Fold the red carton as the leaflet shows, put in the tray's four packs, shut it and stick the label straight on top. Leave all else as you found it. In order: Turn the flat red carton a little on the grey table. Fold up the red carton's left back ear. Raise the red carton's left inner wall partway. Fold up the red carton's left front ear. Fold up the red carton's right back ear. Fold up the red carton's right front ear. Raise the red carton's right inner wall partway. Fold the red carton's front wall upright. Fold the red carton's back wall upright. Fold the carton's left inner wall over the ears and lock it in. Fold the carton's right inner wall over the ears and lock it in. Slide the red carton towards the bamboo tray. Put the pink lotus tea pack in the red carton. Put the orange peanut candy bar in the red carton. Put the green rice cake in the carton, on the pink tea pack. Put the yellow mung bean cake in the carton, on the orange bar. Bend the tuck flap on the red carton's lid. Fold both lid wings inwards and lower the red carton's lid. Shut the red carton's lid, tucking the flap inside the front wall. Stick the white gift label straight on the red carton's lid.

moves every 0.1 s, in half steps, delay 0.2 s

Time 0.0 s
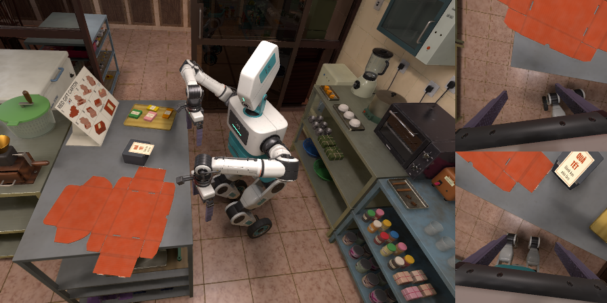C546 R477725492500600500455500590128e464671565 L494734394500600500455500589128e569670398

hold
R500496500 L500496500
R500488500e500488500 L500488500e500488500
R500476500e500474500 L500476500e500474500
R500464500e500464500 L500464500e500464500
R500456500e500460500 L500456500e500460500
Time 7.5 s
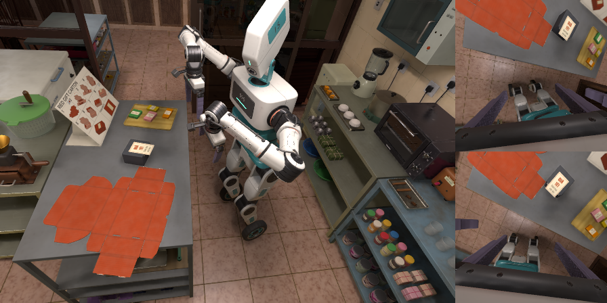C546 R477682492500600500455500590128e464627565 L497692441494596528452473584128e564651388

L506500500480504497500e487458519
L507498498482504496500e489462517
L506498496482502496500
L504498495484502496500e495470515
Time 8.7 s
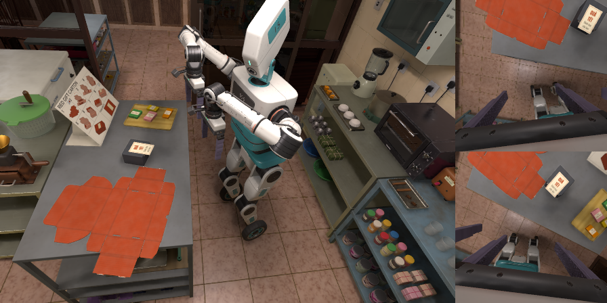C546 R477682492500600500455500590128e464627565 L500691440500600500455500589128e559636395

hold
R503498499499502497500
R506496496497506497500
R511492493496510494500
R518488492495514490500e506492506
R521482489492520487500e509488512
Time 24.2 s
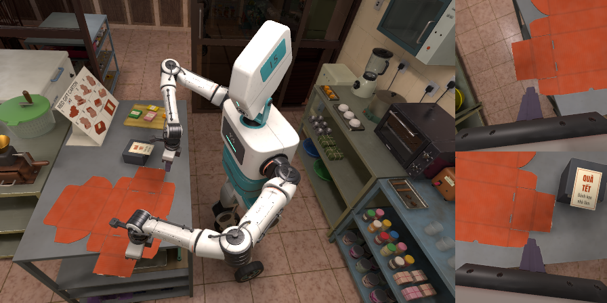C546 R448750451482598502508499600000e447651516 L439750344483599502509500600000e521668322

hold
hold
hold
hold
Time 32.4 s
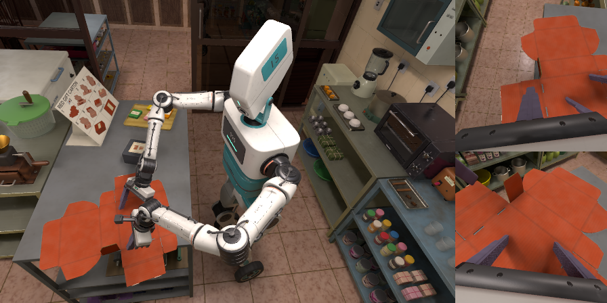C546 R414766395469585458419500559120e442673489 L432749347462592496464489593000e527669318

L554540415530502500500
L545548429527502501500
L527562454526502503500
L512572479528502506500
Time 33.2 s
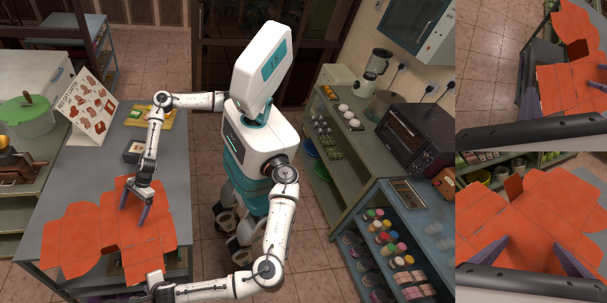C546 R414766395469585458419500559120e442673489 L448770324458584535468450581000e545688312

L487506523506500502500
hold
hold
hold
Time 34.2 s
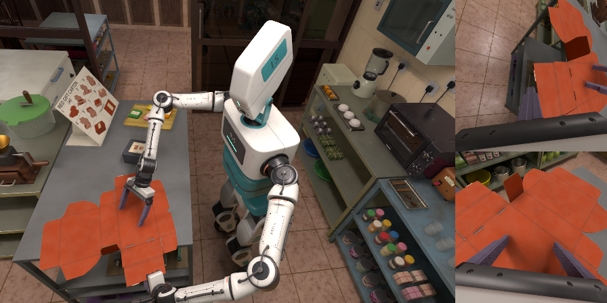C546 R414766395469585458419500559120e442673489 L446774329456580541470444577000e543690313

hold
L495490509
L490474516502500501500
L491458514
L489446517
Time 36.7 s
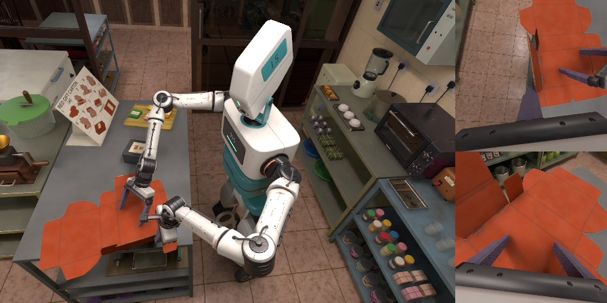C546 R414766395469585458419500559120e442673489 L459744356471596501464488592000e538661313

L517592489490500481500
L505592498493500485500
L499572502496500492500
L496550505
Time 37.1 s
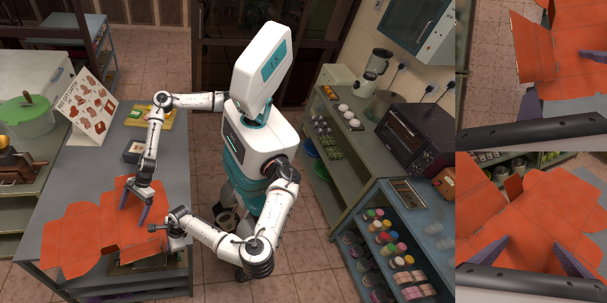C546 R414766395469585458419500559120e442673489 L465762353483598494463499593000e531666316

L492526510
L492510516500500500500
L490494516
L491484512
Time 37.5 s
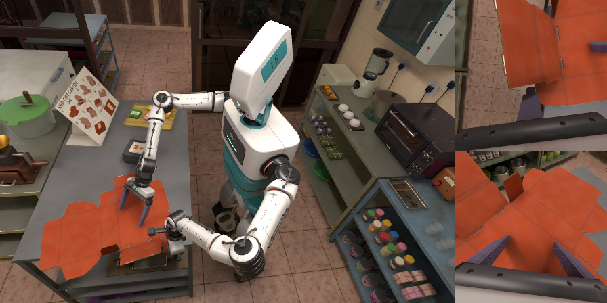C546 R414766395469585458419500559120e442673489 L464768356484598494463500593000e528670317

L490472516
L489466517
L488464521e497478503
L486464527e488476509
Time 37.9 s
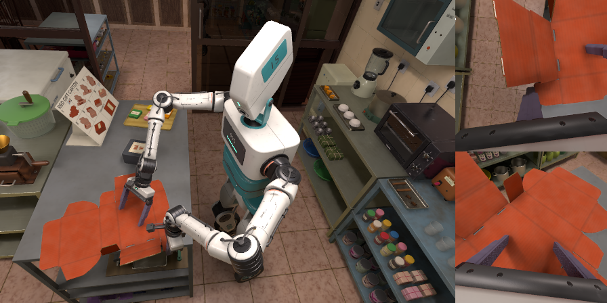C546 R414766395469585458419500559120e442673489 L464763357484598492463501593000e527668318

L481460540
L476458555
L470470566
L469490569504500501500
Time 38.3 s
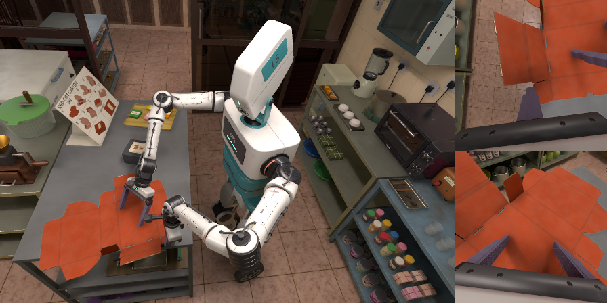C546 R414766395469585458419500559120e442673489 L461753363484598493463501593000e523662321

L470504566513500505500
L473518563521500507500
L476536555524500509500e496532501
L478548549524500509500e498536499
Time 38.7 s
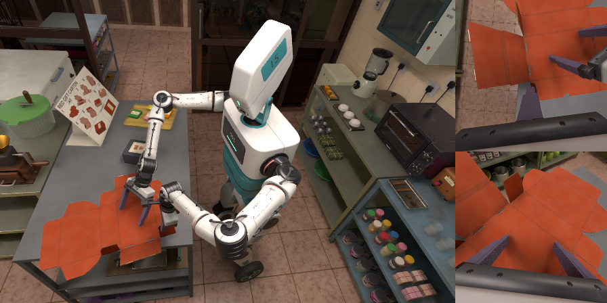C546 R414766395469585458419500559120e442673489 L455754380480598503463490592000e517665325

L483556536521500507500e498540499
L487558525514500507500
L491544512
hold
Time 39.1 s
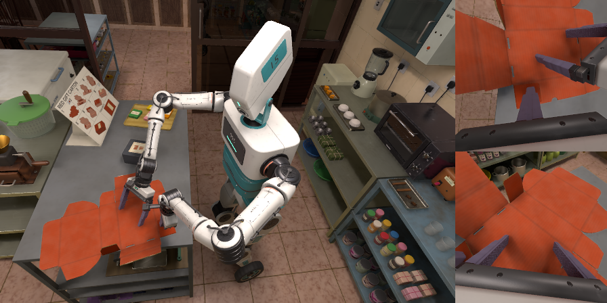C546 R414766395469585458419500559120e442673489 L452765387475596515464477590000e516673325

L499480496
L502440490501502498500
L501410485
L503412486e523452485
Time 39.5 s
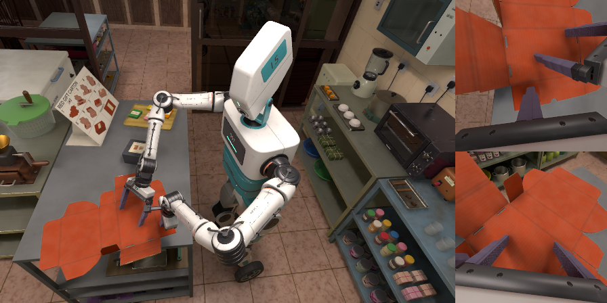C546 R414766395469585458419500559120e442673489 L452759386475595516464476590000e518671324

L501446492e513466492
hold
hold
hold
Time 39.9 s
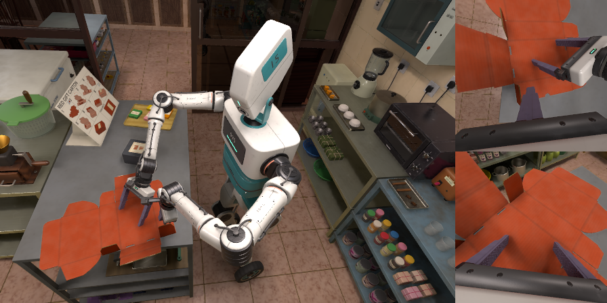C546 R414766395469585458419500559120e442673489 L453747385475595516465476590000e521664322

L496502499
hold
hold
hold
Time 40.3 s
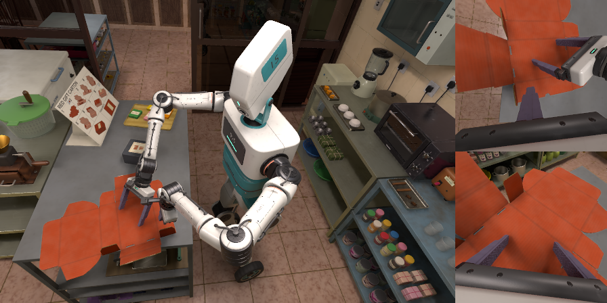C546 R414766395469585458419500559120e442673489 L453747385475596516465476590000e521664322

R492500516505502498460 L496502499500500500540
R477470528505504498460 L494502498500500500540
R459454538501510498460 L485498501497506503540
R453462549501518498500 L471494504493512508540
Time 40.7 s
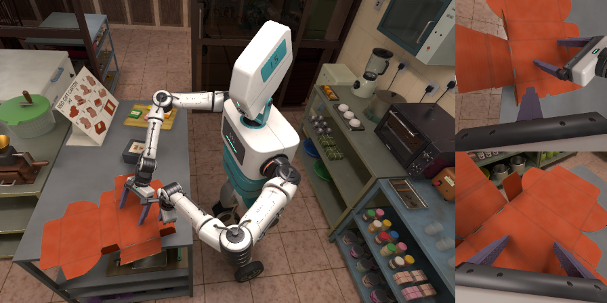C546 R412764398469586460420499560120e442671492 L452747384475596516465476590000e521664322

R445482559500526500460e500484534 L449494505489520513540
R438494565500530500460e501488532 L434496506485526518540
R437498569500532500460e502492530 L430504506484530520540
R437496569500532500460 L430514506484530520540
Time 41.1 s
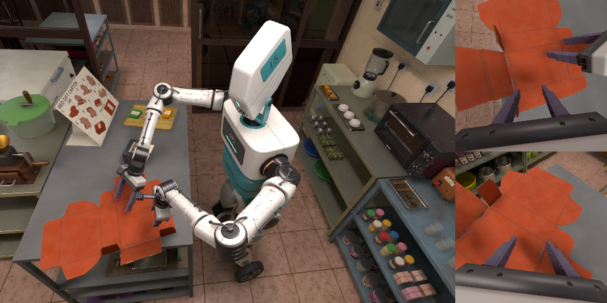C546 R400759410463587466432500573080e442667499 L442746385468594512480481596079e516664326

R438498567500530500460 L430526505484530520500
R436498566500530500460 L430534505484528520500
R438500567502530501500 L432540505484526520500e469522532
R440504559502528501500 L438544505485524518500
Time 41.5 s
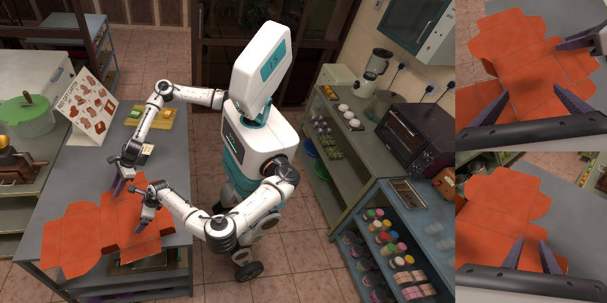C546 R387758425457587475451501587040e442668505 L426751387458590510505491600119e509668332

R455528535500518500500 L459554502490518511500
R473550509e496526477 L481564500496508505500
R490548492 L494556498
R500530489 L503542499
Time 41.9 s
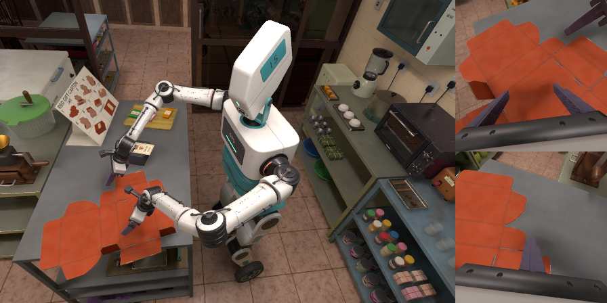C546 R377763434454587482464500593000e442671504 L417762388452587509518500598119e504675338

R507514486 L506532500
R507502481 L508534501500500500500
R504490484 L508536501
R504476482
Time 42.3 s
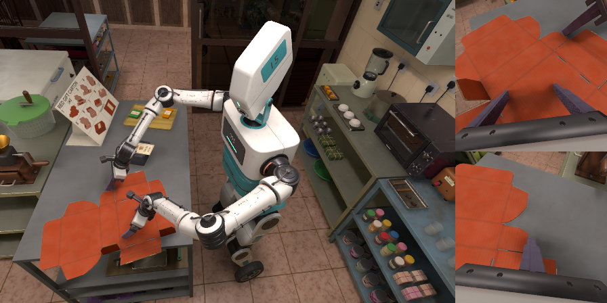C546 R377767432453586482464499593000e442674501 L417766387449586509518500598119e505678338

R505468481 L508536501
R506466477
R511464470
R514460462
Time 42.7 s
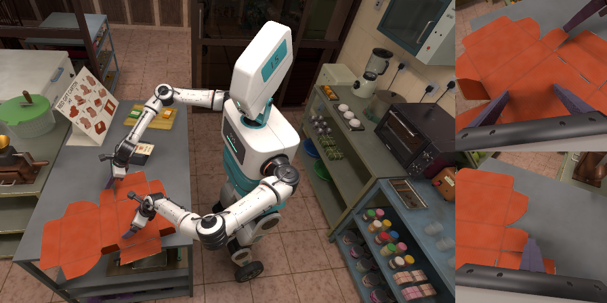C546 R378760430453587483464499593000e442670501 L417766387449585509518500598119e505679338

R519462447e500476477
R524468434e500478460
R527486427494498498500
R527506427491498495500
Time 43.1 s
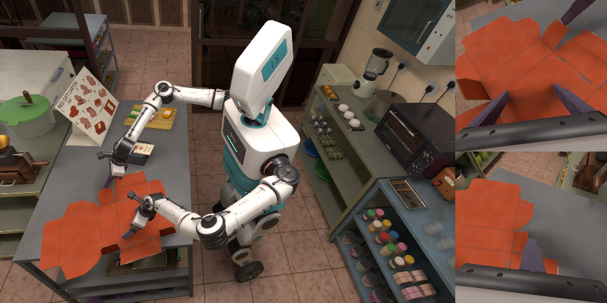C546 R381750422453586482464499593000e442665497 L417766387449585509518500598119e505678338

R525528430484498492500
R519532435477500492500
R516546449476500489500
R514556456476500489500e501540496
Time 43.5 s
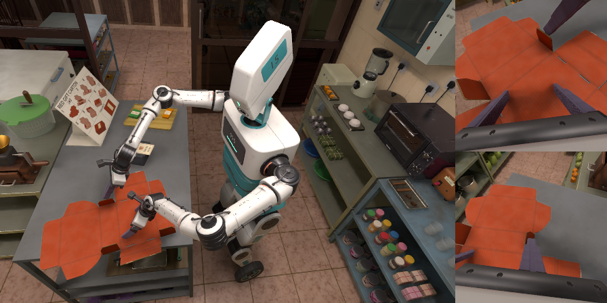C546 R388755405457586471464513592000e442669490 L417766387449585509518500598119e505679338

R508560471483500494500e502536490
R506548483
R508496501498498499500
R510438514
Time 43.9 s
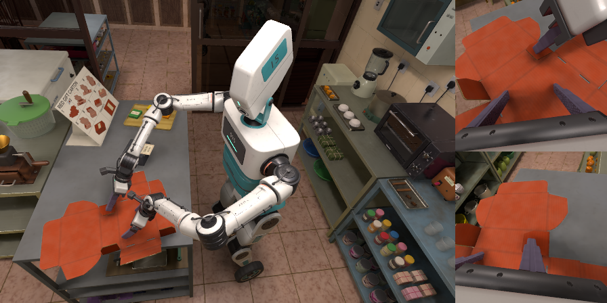C546 R390764400460584463465524591000e443677489 L417766387449585509518500598119e505678338

R511416527504500499500
R516424538511500498500e501440539
R523450559522500497500e502446529
R528476582531498496500e504454529
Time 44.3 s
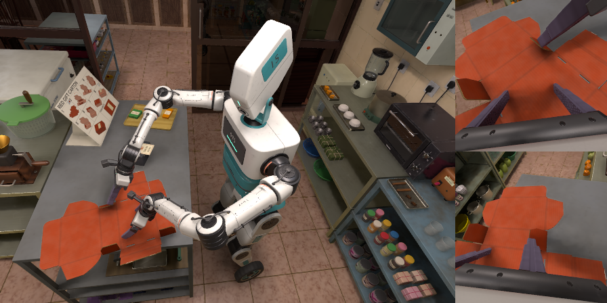C546 R393749406461585465464521591000e442667497 L417766387449585509518500598119e505678338

R523496600532498494500e506462536
R514508614529498491500
R501518621522500487500
R489524624512500483500
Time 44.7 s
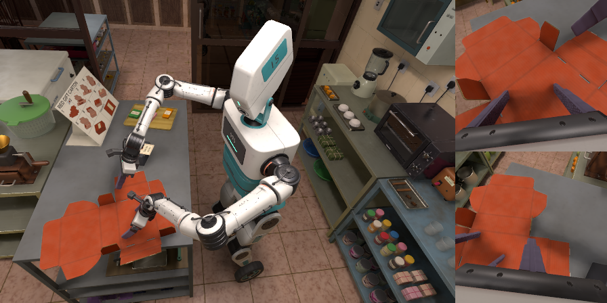C546 R399746426464592483463502593000e443659505 L417766387449585509518500598119e505678338

R484528622508500484500e518506579
R484536615507500486500
R479552594
R478570573502500494500
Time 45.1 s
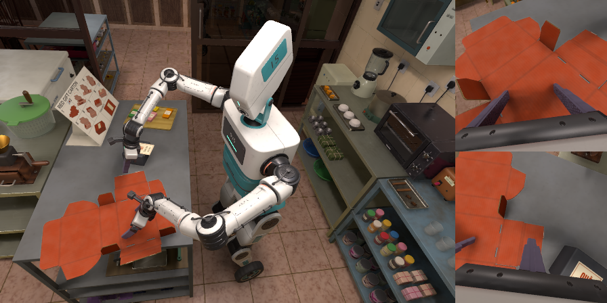C546 R397751453474596490463500593000e447661522 L417766387449585509518500598119e505679338

R484572539
R492562510
R499542491
R503522486e495500485
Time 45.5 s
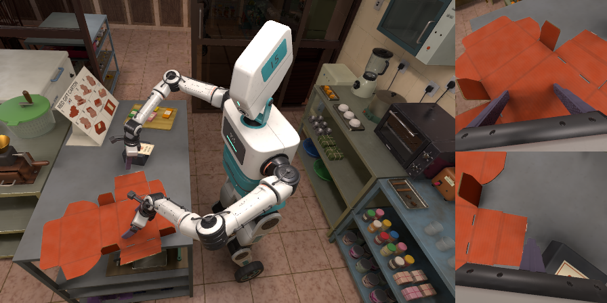C546 R394765462476597490463500593000e448668526 L417766387449585509518500598119e505678338

R504508482
R505498481
R503484486498500499500
R503468486492500497500
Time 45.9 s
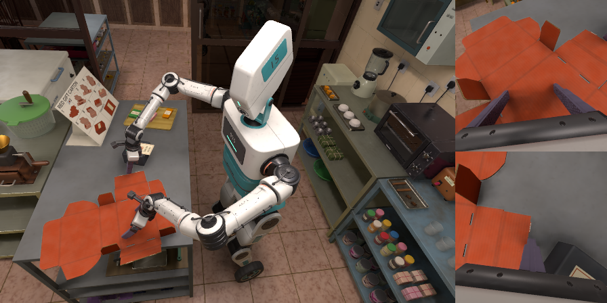C546 R395767460476597491464499593000e447668523 L417766387449585509518500598119e505678338

R504460484489500496500
R504464482489498494500
R503478486491498495500
R500494489494500498500
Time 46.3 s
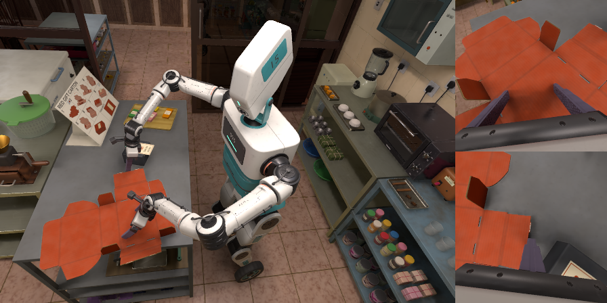C546 R396760459477596486464505593000e448666526 L417766387449585509518500598119e505678338

hold
hold
R501486485492500497500
R505470481487500495500
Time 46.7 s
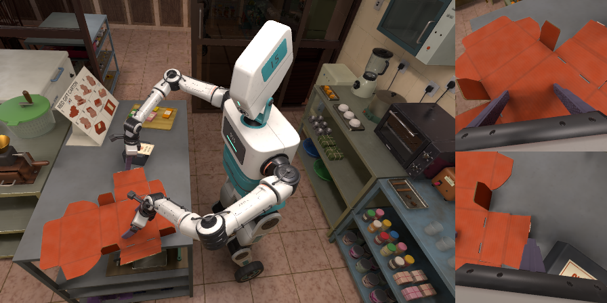C546 R396759458478596485464506593000e448666527 L417766387449585509518500598119e505678338

R508458473481498493500
R510454467480498491500
R512452462484500492500e504484506
R514452456487500495500
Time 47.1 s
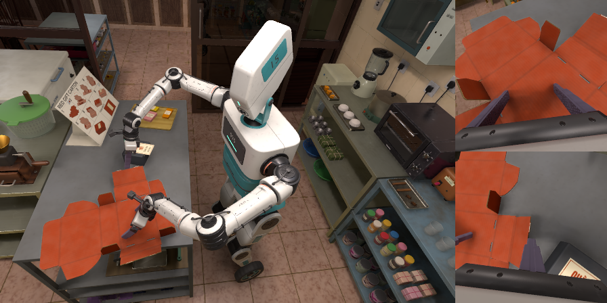C546 R397750454482595474464518592000e450665531 L417766387449585509518500598119e505678338

R516454449
R517458447
R519462441
R520468439
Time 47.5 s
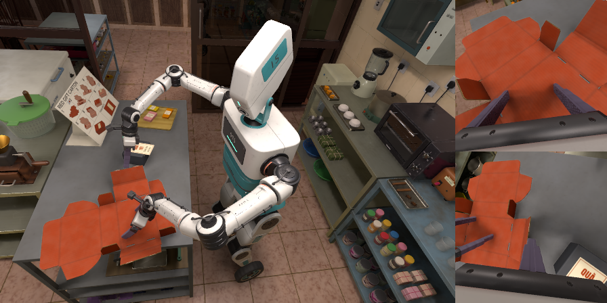C546 R402738443484594469464524590000e450661528 L417766387449585509518500598119e505678338

R519476441
R520482439e488478455
R521490437
R521496435
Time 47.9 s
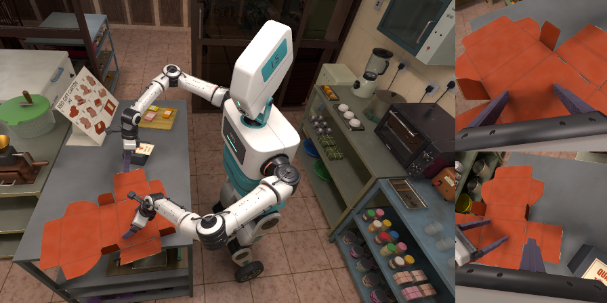C546 R406733432484594469464524590000e447657520 L417766387449585509518500598119e505678338

R521504435
R521510437
R519516443
R515516452
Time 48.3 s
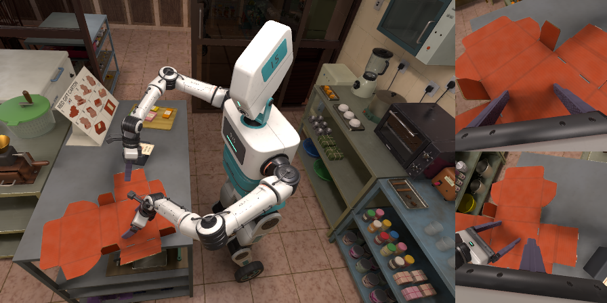C546 R411733418484594469464524590000e444656509 L417766387449585509518500598119e505678338

R504488476e500488481
R494460504502500501500e506474502
R484462543508500503500e509476529
R482486574512500502500e511484546
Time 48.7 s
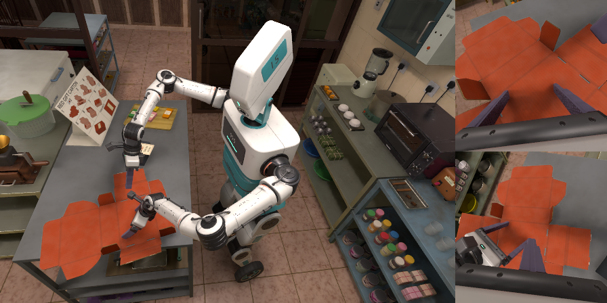C546 R413730413483594470464523591000e444653504 L417766387449585509518500598119e505678338

R498514587510500502500
R522536587508500503500
R535546587508500503500
R540550584506500500500
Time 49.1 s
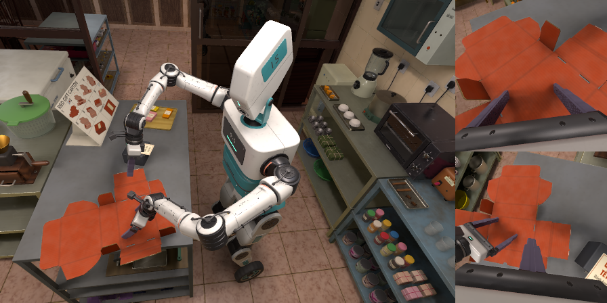C546 R414731430481595476464516592000e447652517 L417766387449585509518500598119e505678338

R541556581507500498500
R537562573509500499500e518516545
R525578554514500497500e502514511
R513592534519500494500
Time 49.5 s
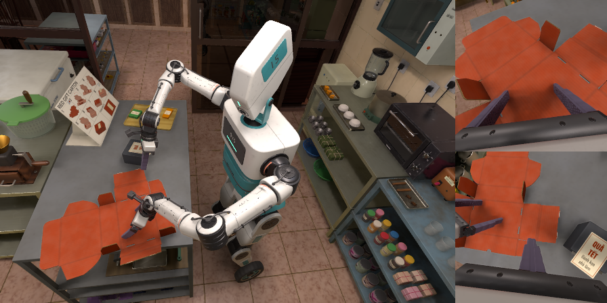C546 R424742448480596481464511593000e452656531 L417766387449585509518500598119e505678338

R505598515519500494500
R501590503514500497500
R501570498
R500548494503498499500
